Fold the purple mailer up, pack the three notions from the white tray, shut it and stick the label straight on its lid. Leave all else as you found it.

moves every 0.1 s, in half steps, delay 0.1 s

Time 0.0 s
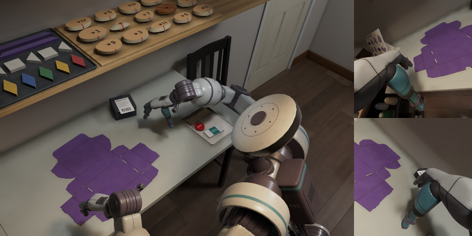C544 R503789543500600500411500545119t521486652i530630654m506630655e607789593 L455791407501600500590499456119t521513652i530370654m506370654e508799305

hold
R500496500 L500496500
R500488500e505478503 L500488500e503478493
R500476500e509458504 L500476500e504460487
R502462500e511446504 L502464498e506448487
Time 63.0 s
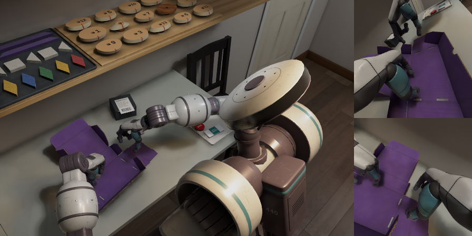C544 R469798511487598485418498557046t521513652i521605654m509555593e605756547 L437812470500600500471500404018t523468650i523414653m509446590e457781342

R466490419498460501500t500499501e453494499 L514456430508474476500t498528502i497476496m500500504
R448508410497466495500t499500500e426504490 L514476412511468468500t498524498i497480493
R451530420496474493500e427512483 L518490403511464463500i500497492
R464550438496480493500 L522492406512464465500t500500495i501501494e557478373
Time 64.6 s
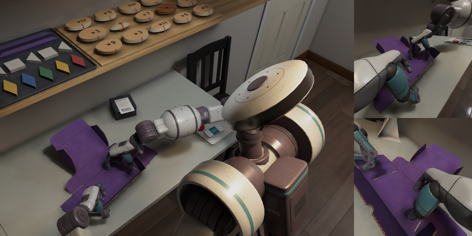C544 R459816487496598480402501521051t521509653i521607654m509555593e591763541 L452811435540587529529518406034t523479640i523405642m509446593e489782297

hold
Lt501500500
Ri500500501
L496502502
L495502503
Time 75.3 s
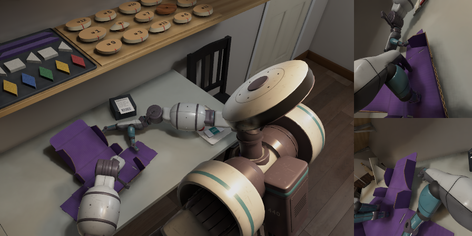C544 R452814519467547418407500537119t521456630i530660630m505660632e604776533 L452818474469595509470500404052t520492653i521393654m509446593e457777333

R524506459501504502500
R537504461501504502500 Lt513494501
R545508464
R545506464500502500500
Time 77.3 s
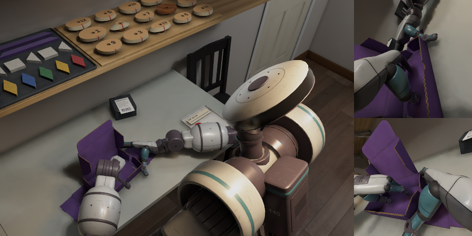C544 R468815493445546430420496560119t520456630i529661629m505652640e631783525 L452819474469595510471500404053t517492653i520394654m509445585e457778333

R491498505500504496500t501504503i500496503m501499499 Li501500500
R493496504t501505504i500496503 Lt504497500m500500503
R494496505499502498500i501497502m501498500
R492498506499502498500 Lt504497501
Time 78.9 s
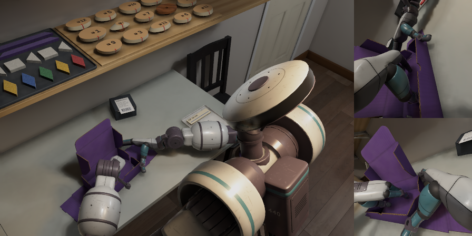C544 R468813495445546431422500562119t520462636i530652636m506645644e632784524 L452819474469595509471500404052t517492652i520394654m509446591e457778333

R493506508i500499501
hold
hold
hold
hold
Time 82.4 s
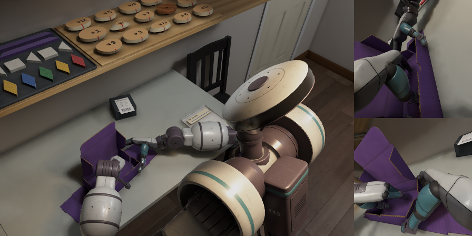C544 R468813496443547432423498563119t521478646i530638646m507637651e632785523 L452819474469595510471500404052t517493652i520394654m509446591e461783334

Le569558512
Rt499519504i500482505 Le571556516
Le574556519
Ri500482506m499481503 Le576554522
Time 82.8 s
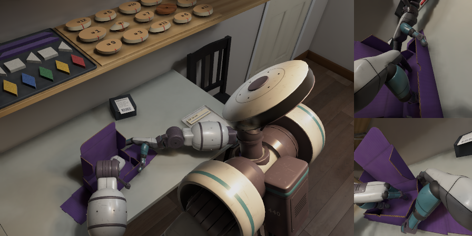C544 R468813496443547432423498563119t520478646i529638646m507637651e632785523 L452819474470595509471500404053t517493652i520394654m509446591e474794338

Le578550526
Ri500481506 Le578548530
Le580546534
Ri500479506 Le581542535
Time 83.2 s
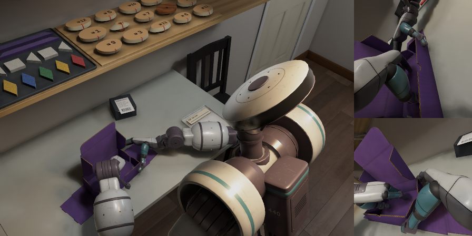C544 R468813496443546432423498564119t520478646i529638646m507637651e632785523 L452819474470595509471500404052t517492652i520394654m509446591e488804345

L491538500e581538540
Le582534542
Le582530546
L490538498e581526549
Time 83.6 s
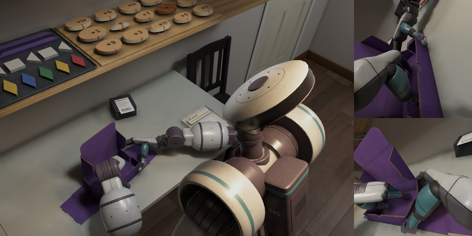C544 R468813496443546432423498564119t521478646i530638647m507637651e632785523 L452819474470595510471500404052t517492652i520394654m509446591e503811355

Ri500478506 Le575522547
hold
hold
Ri500477506
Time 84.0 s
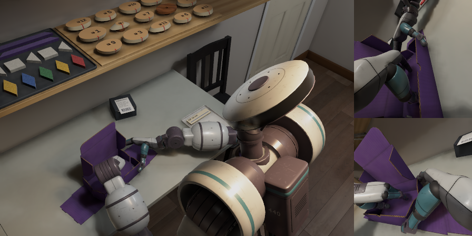C544 R468813497443546432423498564119t521478646i530637647m507637651e632785523 L452819474469595509471500404052t517492652i520394654m509446591e515815365

hold
hold
L495516498500498496500t504495501i502504501e495498487
L501490497499492494500t504489501i502511501m500500499e470492477
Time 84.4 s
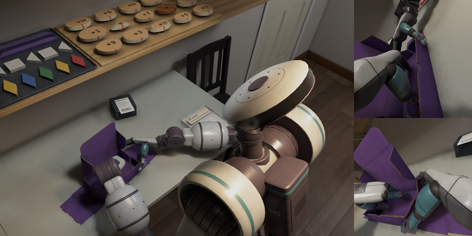C544 R468813497443546432423498564119t521478646i530637647m507637651e632785523 L452819474470595509471500404052t517492652i520393654m509446591e515815365

L508450498500486491500t505478499i503522499m500500497e440484474
L514412497500482491500t504468495i504531494m500500496e445484501
L517396498502480490500t503470494i504528493m500500496e463486530
L515398504507474487500t499518501i498483499m500500504e462486526
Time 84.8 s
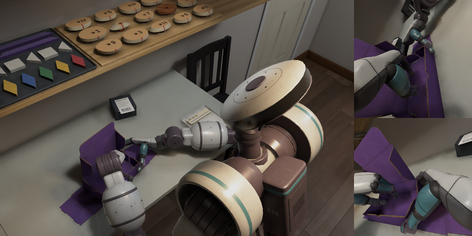C544 R467813496444547432422499563119t522478646i530637647m507636652e632785523 L454806473474596506482501402011t522465651i524421651m509446588e506813363

L504410504521464483500t499525498i497476496e485494514
L496424502532454479500t500521492i499480492e511504495
L493430504540448478500t502501484i502500485e521508485
L492430506541446479500t502494485i502502491e527508486
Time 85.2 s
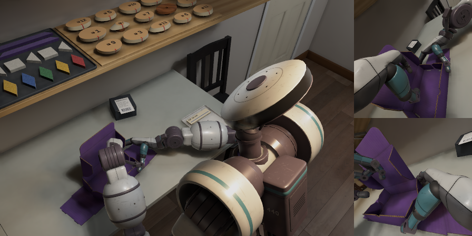C544 R467813496444546431422499563119t522478646i530636647m507636652e632784524 L455787474483597516511518402036t523481645i523404644m509446592e502812366

L490432507541446479500i501503494e524508486
L491430509542448481500t500494496i500504498e513504482
L491434509542448481500e506502481
L486436512540450482500t500498500i501504500e504502498
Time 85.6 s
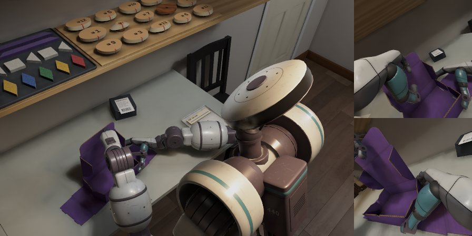C544 R467813496444546431422499563119t522478646i530636647m507636652e632784524 L453771477487591539550540423026t524474633i525409635m509446593e505813364

L469442527529462486500t500499500e482494531
L452450542514478488500i500501500e437478543
L446462545505490493500t500497499i500503498m500500499e421470540
L452478533500496496500t500499500i500501500m500500501
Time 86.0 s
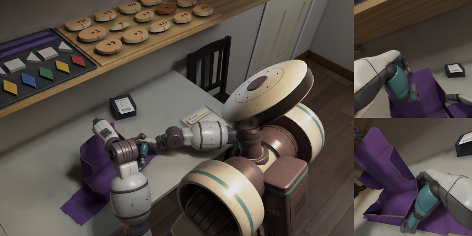C544 R467813496444546431422499563119t522478646i530636647m507636652e632784524 L446759484485585550571545445023t524472633i525412635m509446593e499810369

L473490518
L492496506m500500501
hold
hold
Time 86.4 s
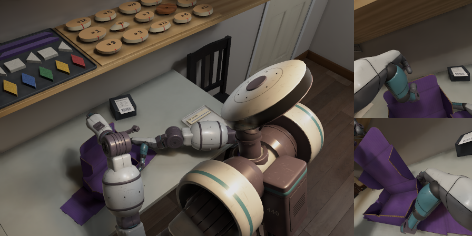C544 R467813496444546431422499563119t522478646i531636647m507636652e632784524 L441757487486586550572544446021t524471633i525413635m509446593e491807374

hold
hold
L500504500
hold
Rt497519505i499479506m498483502
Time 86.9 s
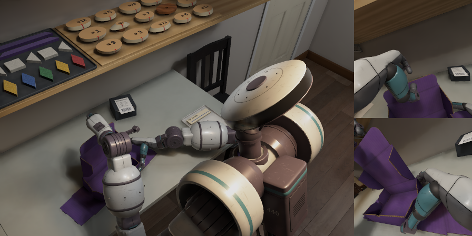C544 R467813496444546431422499563119t522478646i531636647m507636652e632784524 L441757487486585550572544446021t524471633i525413635m509446593e492807373

L500502500
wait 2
Le487494487
Le461484468
Le445474454
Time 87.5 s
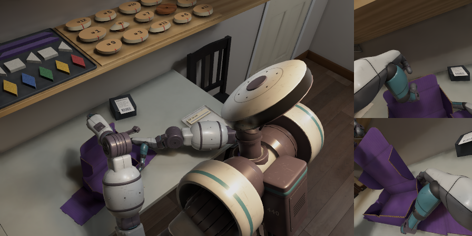C544 R467813496444546431422499563119t521477646i531636647m507636652e632784523 L442757487486585550572544446021t524471633i525413635m509446593e491807372

Le441468449
Le440466452
Le441464454
Le442460455
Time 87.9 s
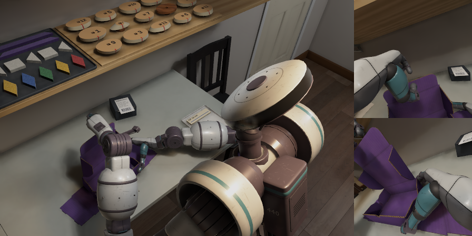C544 R467813496444546431422499563119t521477646i531636647m507636652e632784524 L441757487485585550572544446021t524471633i525413635m509446593e479801363

Le443456457
Le446454460
L500502500e447454462
Le456460471
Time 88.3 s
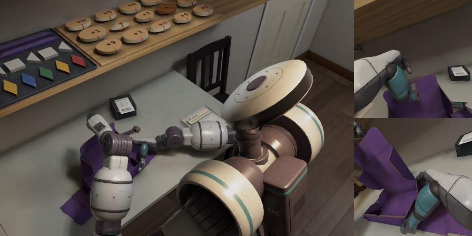C544 R467813496444546431422499563119t521477646i530636647m507636652e632784524 L442757487485585550572544446021t524471633i525413635m509446593e467792354

hold
hold
hold
hold
L498510501499500498500t500497500i500503500
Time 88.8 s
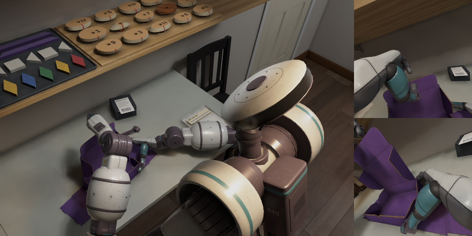C544 R467813496444546431422498563119t521477646i531636647m507636652e632785523 L442757487485585550572544446021t524471633i525413635m509446593e462787350

L496520500498500496500t500497499i500503499m500500499
L493528499496498496500t501491498i501509497m500500497
L490532498496498496500t500499500i500502500m500500499
L493530499498498496500t500498501i500502501m500500501
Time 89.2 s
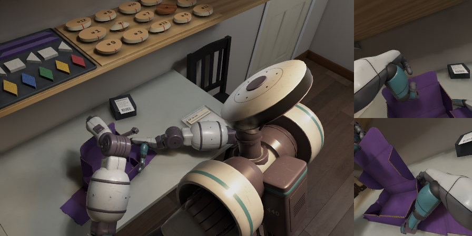C544 R467813496444546431422499563119t521477646i531636647m507636652e632785523 L441761487487587548573541446013t525465632i526419634m509446591e463788349

L495524498498498496500i500501501
L496526500496498496500t500497500i501504500
Lt500496500i501505500
L492524502499500494500t500496500i501504500
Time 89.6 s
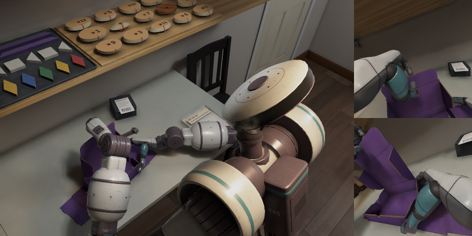C544 R467813496444546432422498563119t521477647i531636647m507636652e631785523 L441763486488588546574539445011t524464633i526421635m509445589e463788350

L492524502i500503500
Lt500498500
L492524502t500497500
Lt500499499i500502499
Lt500495498i501506498m500501501
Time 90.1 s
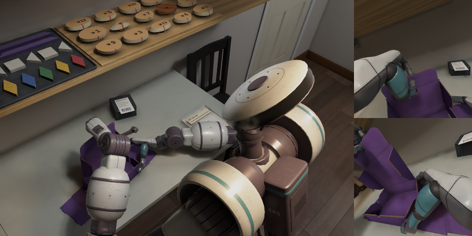C544 R467813496444546432422498563119t521477647i531636647m507636652e632785523 L441763487488589545575538445004t524460633i527425635m509445589e462788350

Lt501492496i502510496m500500498
Lt501490496i502510496m500500497
Lt501487494i502512494m500500497
Lm500500497
